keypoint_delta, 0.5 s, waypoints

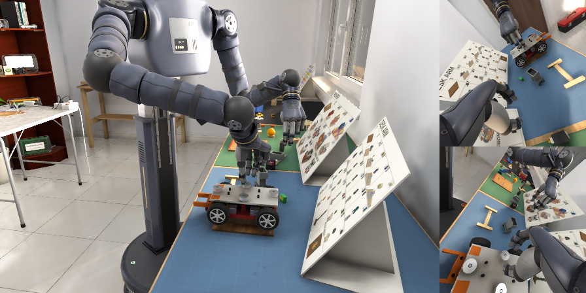R 74 339 733, 0 100 1, 46 -1 89, 37, tips 15 21 124, 24 73 125, 6 73 125, -10 40 66, -22 39 60. L 232 321 988, 0 100 0, 7 0 100, 37, tips 14 -20 125, 23 -73 125, 7 -73 125, -10 -40 66, -21 -39 59. Base. Camera 1216, 0 33 94, 100 0 0

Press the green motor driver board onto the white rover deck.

R485458502490500502511500499t500501500i500501500m500500500r500500500l500500500 L514502563502500531498500470t501515500i500484500m500484500r500500500l500500500 B500500500
